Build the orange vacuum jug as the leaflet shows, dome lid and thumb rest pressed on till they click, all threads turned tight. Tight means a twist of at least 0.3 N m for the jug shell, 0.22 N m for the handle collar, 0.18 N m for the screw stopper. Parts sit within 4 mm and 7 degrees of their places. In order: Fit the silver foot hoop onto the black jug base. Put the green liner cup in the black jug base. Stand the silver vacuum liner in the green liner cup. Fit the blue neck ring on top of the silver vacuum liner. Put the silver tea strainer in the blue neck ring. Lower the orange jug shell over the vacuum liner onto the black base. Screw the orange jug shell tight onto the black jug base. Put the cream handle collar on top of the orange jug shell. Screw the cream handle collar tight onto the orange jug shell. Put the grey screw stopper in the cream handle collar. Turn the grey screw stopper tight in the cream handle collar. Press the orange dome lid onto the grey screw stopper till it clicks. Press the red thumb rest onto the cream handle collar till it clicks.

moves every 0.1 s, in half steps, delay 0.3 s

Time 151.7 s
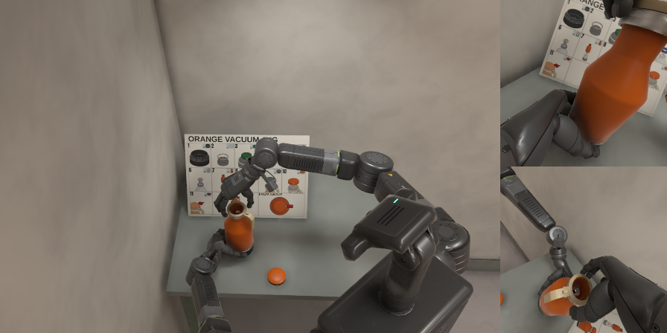C548 R482799480500600500404500471064t515507624i524586625m506586625r490540566l479539560e580758476 L480845478573559535543500410084t515502625i525403626m506403625r490457556l478458551e476796368

Rt500499500i499500500m500495500
Rt500506500i499498500m500498500 Lt504468499i498511501
R500498498502508500500t501518498i499492499m500494498r500500497l500500498
R502498498502538500500t502529495i499487498m500489497
R502498498500568500500t503529494i499485498m500487496r500500497l501500497
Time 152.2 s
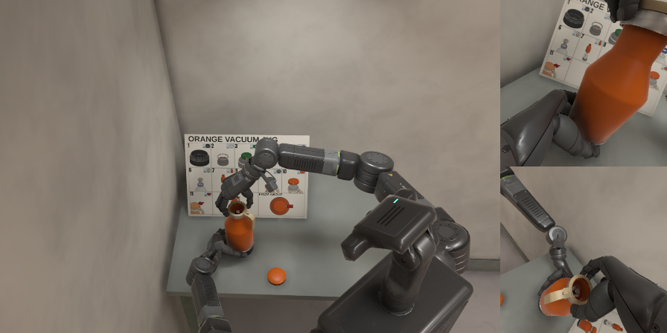C548 R482799480500600499404500472055t515510624i524581626m506579625r490540566l479539560e580758476 L480845478573559535543500410084t515502625i525403626m506403625r490457556l478458551e476796368

R502498496500584500500t503529493i499484497m500484496r500500497l501501497
R500498496500590500500t503529494r500500497
R500496498500582502500i498483497r500500497l500500498
R498496498500560502500i498484498r500500497l500500498
R498496496500538500500
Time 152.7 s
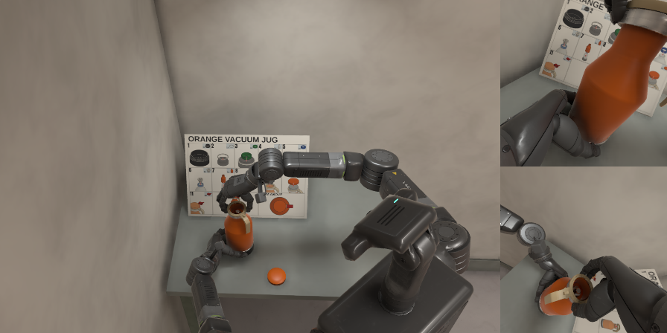C548 R482799480500600500402500520050t514514624i524580625m506579625r490540562l479539556e584757478 L480845478573559535543500410085t516502625i524402625m506403625r490457556l478458551e476796368

R500496496500530498500t505530494r500501497l500501498
R502496498500528500500
R502496498500528500500t508529493l500501498
R502496498500526500500
R500496498502520500500m499484496r499501499l500501499
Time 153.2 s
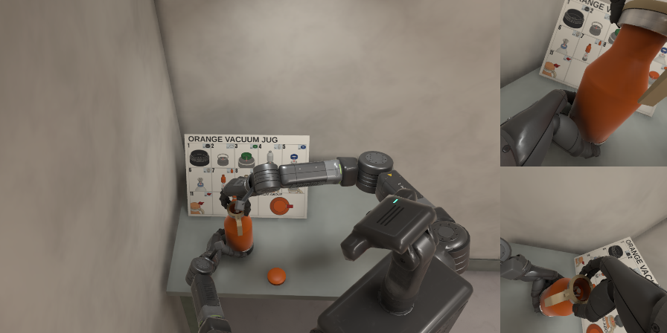C548 R482799480500600500421500561050t512514624i525579625m507579625r490541558l479540553e581758477 L480845478573559535543500410085t516502625i524402625m506402625r490457556l478458551e476796368

R500496498502514500500
R502496498500510500500t510530494l500501499
R502498498500500500500r500502499 L502496498500500500500
hold
hold
